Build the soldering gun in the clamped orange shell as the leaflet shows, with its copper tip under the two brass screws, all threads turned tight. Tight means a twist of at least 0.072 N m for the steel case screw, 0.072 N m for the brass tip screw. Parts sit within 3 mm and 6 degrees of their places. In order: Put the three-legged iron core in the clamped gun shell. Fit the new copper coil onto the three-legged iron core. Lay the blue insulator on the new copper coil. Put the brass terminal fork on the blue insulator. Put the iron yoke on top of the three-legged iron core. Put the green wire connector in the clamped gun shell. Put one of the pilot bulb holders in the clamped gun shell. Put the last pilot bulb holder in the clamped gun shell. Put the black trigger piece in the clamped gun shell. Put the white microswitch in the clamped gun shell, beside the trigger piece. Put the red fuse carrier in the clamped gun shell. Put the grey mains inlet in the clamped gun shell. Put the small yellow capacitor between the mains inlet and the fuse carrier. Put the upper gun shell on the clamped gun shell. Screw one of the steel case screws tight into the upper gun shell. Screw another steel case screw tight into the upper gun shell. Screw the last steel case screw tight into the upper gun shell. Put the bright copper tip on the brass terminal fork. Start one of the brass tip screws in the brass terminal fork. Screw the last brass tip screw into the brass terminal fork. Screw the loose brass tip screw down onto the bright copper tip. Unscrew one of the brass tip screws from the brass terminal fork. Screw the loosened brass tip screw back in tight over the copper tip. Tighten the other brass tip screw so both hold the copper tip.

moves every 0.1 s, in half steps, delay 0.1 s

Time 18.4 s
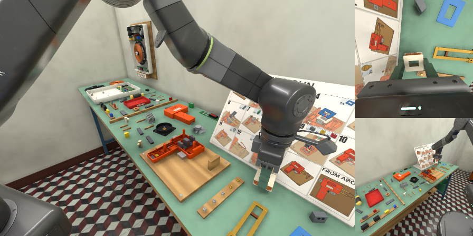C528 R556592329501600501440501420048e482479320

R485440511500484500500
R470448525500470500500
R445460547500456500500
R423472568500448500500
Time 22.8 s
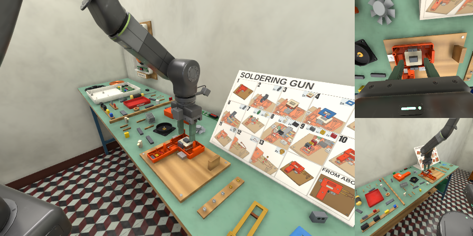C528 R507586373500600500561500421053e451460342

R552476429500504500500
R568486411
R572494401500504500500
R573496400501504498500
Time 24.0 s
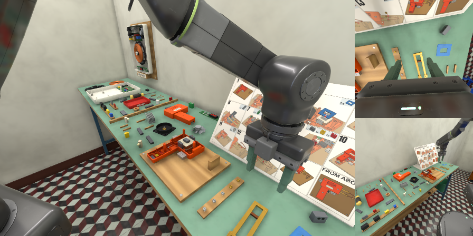C528 R553583314499600500555501416066e478470311

R566516409501504498500
R557526423498504499500
R536532449498504499500
R518532474
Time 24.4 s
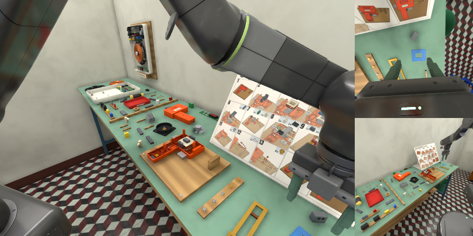C528 R566588298499600501552501415066e487480303

R506520492
hold
R497498500500502500500
hold
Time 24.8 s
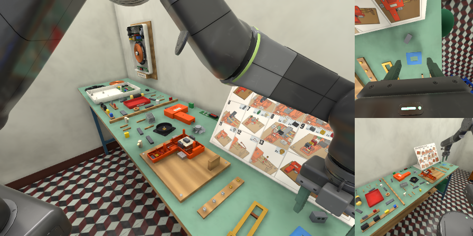C528 R567591297500600501551501414066e488482302

hold
R498514499
R500530500498502499500
R499548502
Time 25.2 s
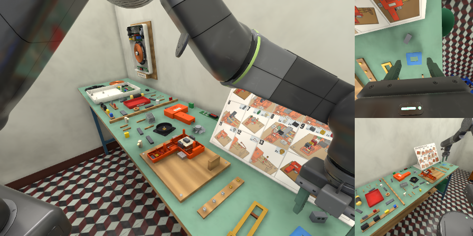C528 R567594296500600500550500414066e489484303

R497556500501502498500
R497546500
R498526499
R497510500
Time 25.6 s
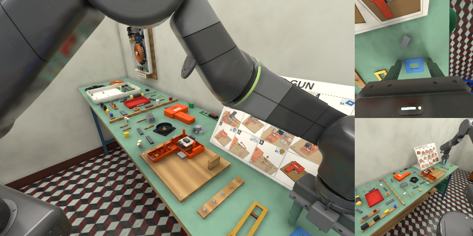C528 R567603297500600501550500413066e492489303

R498506499
hold
hold
R497504500500500500495
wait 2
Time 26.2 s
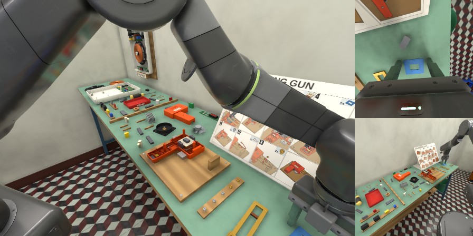C528 R567604297500600500550500413066e492490303

hold
hold
R497504500500500500495
hold
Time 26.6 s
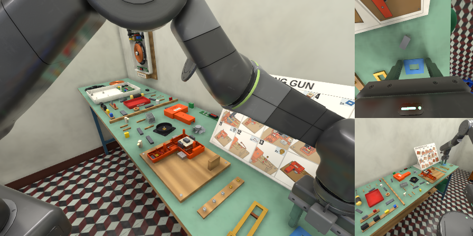C528 R567604297500600500550500413057e492490303

R497504500500500500495
hold
R498502499500500500495
hold
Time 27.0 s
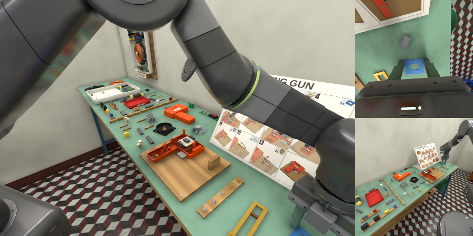C528 R567604297500600500550500413052e492490303

R498502499500500500495
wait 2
R497494500
R497484500
R498466499
R498452499
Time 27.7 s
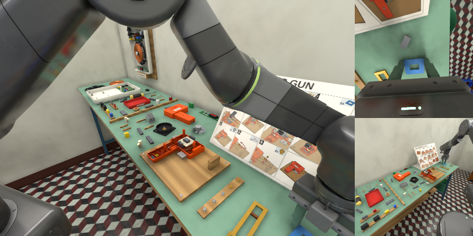C528 R567601297500600500550500413052e491488303

R497442500
R496438502
R487440515500498500500
R475448532
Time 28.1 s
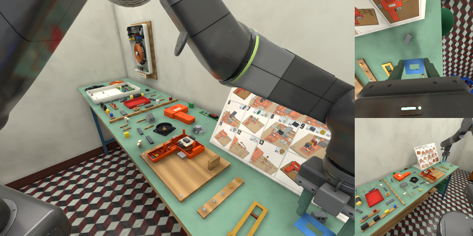C528 R566589298500600500550500413052e487480303

R455460561500496500500
R438474586
R427486600500496500500
R426494602502496501500
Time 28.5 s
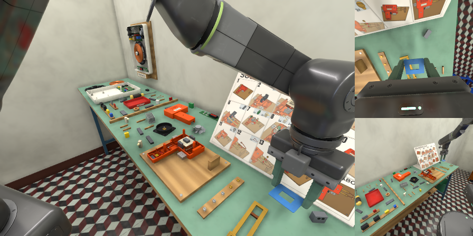C528 R554583314500600500552500415052e478470311

R426498602502496501500
R426498602500496500500
R425498604500496500500
R426498602502496501500
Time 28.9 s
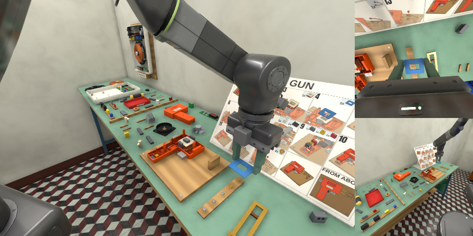C528 R538583336500600500555500416052e468464323

R426498602502496501500
R424498601502496501500
R424500601500496500500
R426500599500496500500
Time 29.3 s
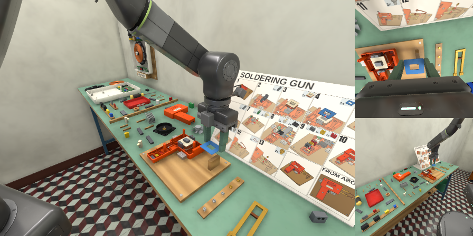C528 R522583358500600500557500418052e459461334

R430506593
R439510584502496501500
R456518559
R473520535503496500500
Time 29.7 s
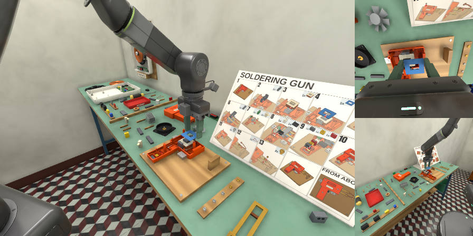C528 R509585375500600500559500419052e452461343

R486514512
hold
R497498500
hold
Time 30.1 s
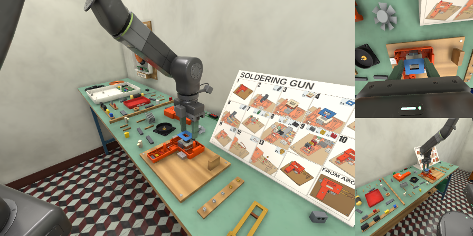C528 R508587377500600501560501420052e452462344

hold
hold
R500504497498500499500
R500512497
R498520499
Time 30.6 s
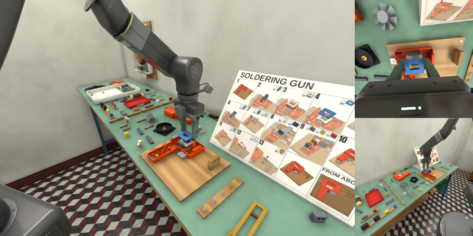C528 R508588377500600500560500420052e452463345

R498522499
R498518499
R498512499
R497510498
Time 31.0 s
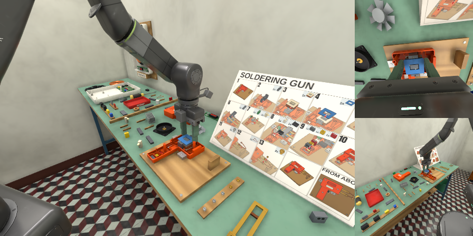C528 R508592377500600500560500420052e454465346

R496510499
hold
hold
R498502499500500500510
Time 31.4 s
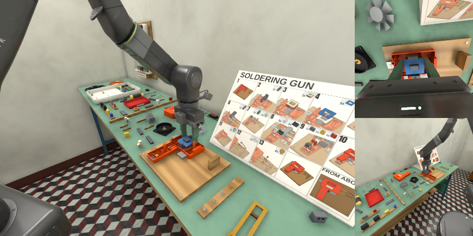C528 R508594377500600500560500420052e454466347

R498502499500500500504
hold
hold
hold
hold
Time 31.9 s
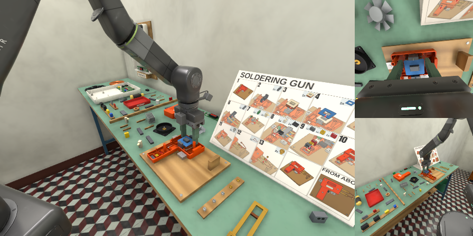C528 R508594377500600500560500420056e454466347

hold
R497490500
R497480500
R498466499
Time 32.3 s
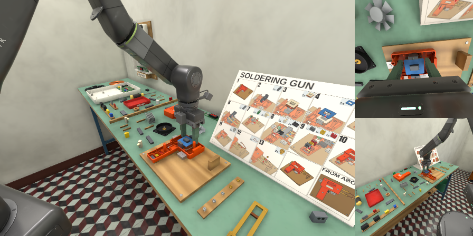C528 R508592377500600500560500420056e453465346

R499458494500500500495
R510456472500498500500
R520464443
R535476412500498500500
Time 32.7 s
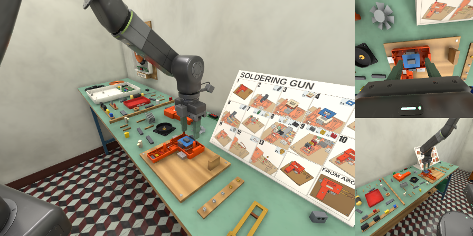C528 R510584371500600500561500421051e452460341

R542486388500496500497
R546492378500496500500
R547496377500496500500
R547500377
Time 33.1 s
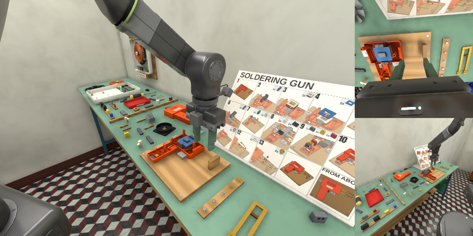C528 R521582347500600501563501422048e459458328

R547500377498496499500
R547500377
R546502378498496499500
R543512386
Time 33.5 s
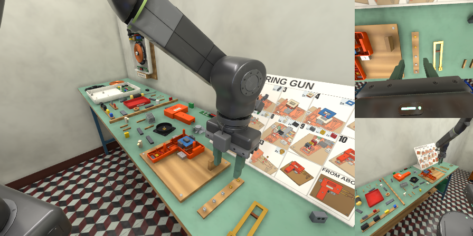C528 R532583321500600500565500424048e466459315

R537524402500496500500
R525532432
R512534465498498499500
R504520488498498499500
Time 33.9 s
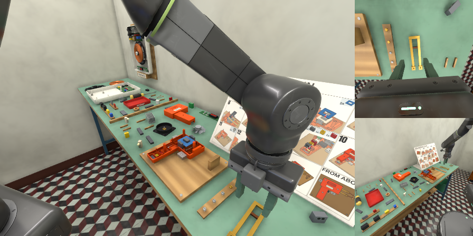C528 R538589306500600501567501425048e474464308

R500506497
hold
hold
R497512500
R497530500
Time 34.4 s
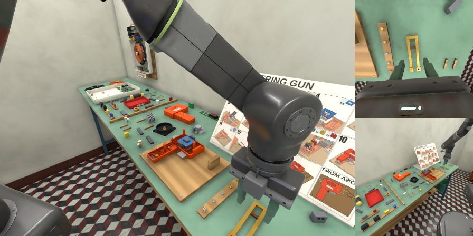C528 R538591305500600500567500426048e475465308

R497548500
R500556500
R498546499
R498526499
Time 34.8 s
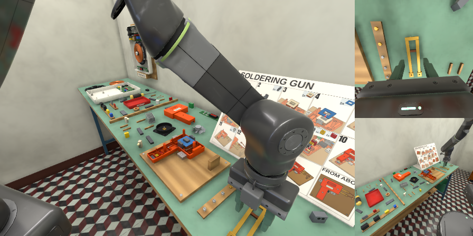C528 R538601305500600500567500426048e480471309

R497510500
R497504500
R497502500
hold
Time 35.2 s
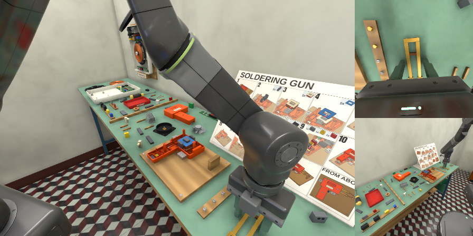C528 R538604305500600500567500426048e480473309

R498500499500500500460
R498500499500500500460
R498498499500500500460
R497498500500500500460
hold
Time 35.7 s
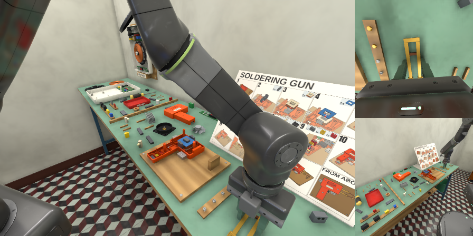C528 R538604305500600500567500426034e481473309

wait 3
R500490500
R500480500
R498466499
R498454499
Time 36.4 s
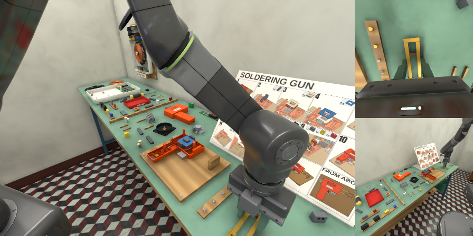C528 R538601305500600500567500426034e479470309

R498444499
R498438503500496500500
R492442514500482500500
R484448533500466500500
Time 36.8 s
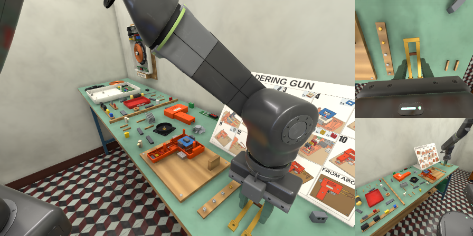C528 R538590306500600500569500428034e473463308

R471462563500450500500
R460472589500440500500
R454484604500438500500
R453492609500438500500
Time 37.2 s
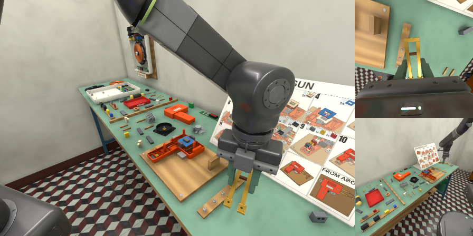C528 R532583321500600500591500458034e465458316

R451498608500438500500
R451498608502436501500
R451498608502436501500
R454500607500438500500
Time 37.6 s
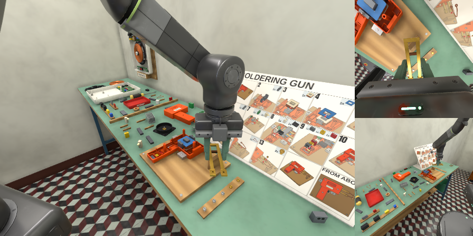C528 R521583344500600500600500504034e458457328

R457506599501438498500
R462512586502438501500
R471516558502446501500
R483518535500458500500
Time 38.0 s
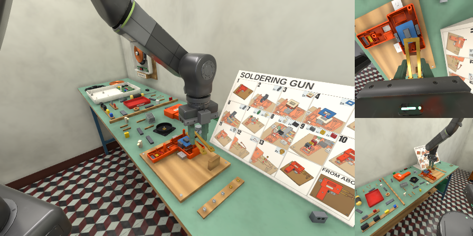C528 R513585364499600500588501548034e454460338

R492510514501476498500
hold
R497498498
R497498498500500500500
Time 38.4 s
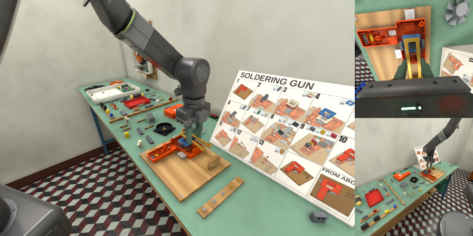C528 R511587367500600500579500561034e454460339

hold
R497500500
R498512499
R498526499
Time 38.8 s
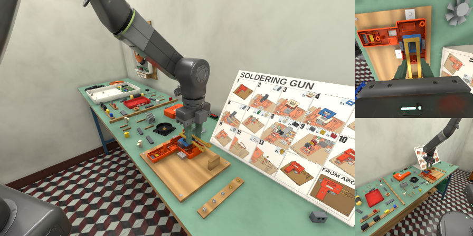C528 R511588367500600500579500561034e455461340

R498526499
R498516499
R497510498
R498506499
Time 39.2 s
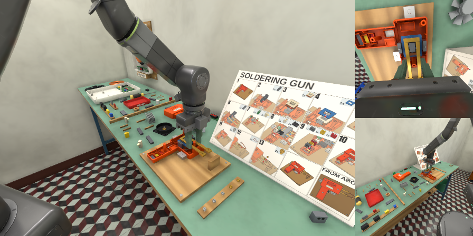C528 R511593367500600500579500561034e457464342

R497502500
hold
hold
R498502499500500500510
R498502499500500500504
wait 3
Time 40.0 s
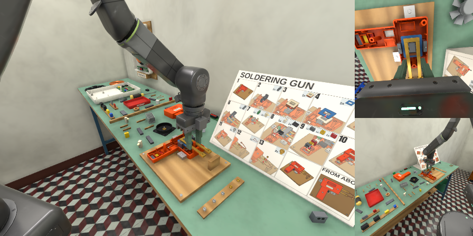C528 R511593367500600500579500561041e457464342

hold
hold
hold
hold
R497486500
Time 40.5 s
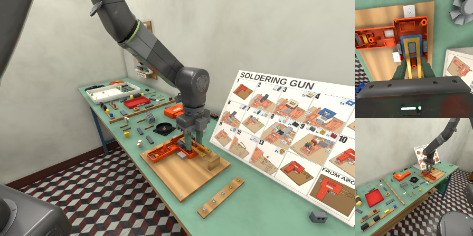C528 R511594367500600500579500561038e457464342

R497470500
R498450499
R497442498
R498458499
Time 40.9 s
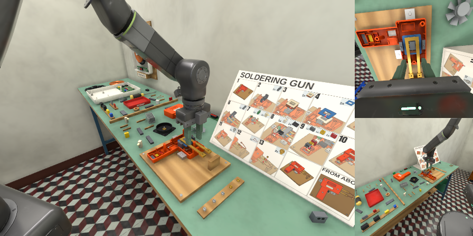C528 R511585367500600500579500561038e453459339

hold
hold
hold
hold
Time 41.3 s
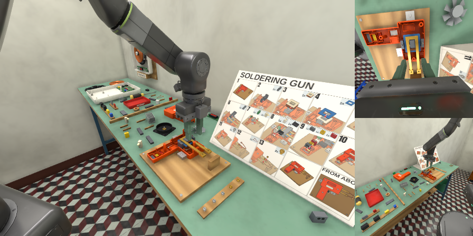C528 R512583367500600500579500561038e453459338

B503504495
B508512487
B515521477
B521530468
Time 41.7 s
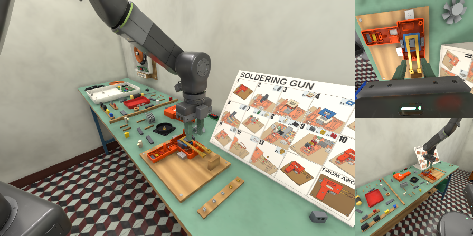C528 R511583366500600500581500558038e451459341

B526537459
B530543452
B534547447
B538551442
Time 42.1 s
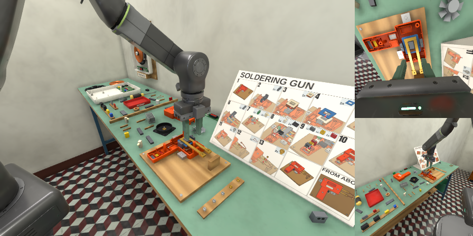C528 R510583367500600500589500546038e447459350

B540554439
B541555437
B541555437
R498498499 B540554439
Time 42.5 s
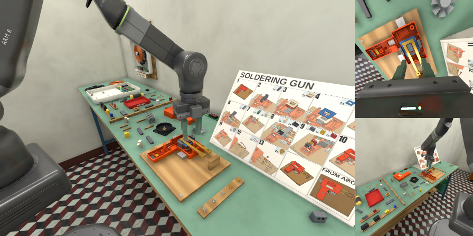C528 R510583368500600500596500529038e445459362

B538552442
B535547446
B531542452
B526536460
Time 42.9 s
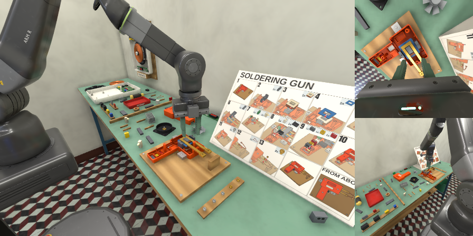C528 R509583370500600500599500513038e444459374

B520529468
B515521476
B509513485
hold
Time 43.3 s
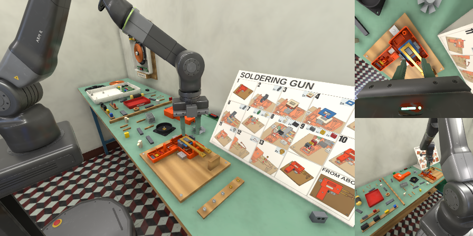C528 R509583370500600500600500506038e444458379

hold
hold
hold
hold
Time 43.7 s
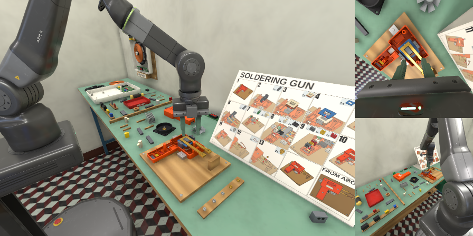C528 R509583370500600500600500506038e444459379

hold
hold
R486486512500496500500
R469476530500492500500
R446474553500488500500
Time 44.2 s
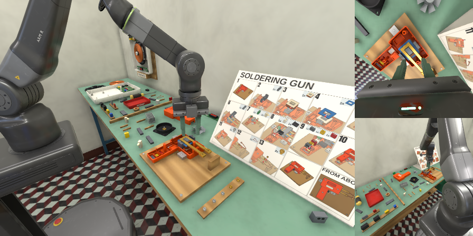C528 R508581372500600500600500508038e442456381

R428482572500486500500
R418490586500486500500
R411496592500486500500
R409498592500486500500
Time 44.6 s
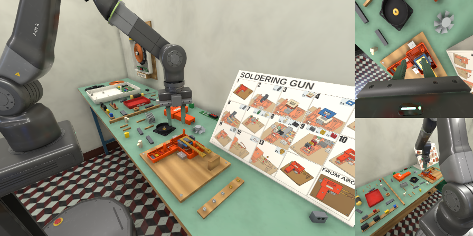C528 R492579387500600499598500518038e430449389

R409498592500486500500
R409498592502486501500
R409498592502486501500
R410498591502486501500
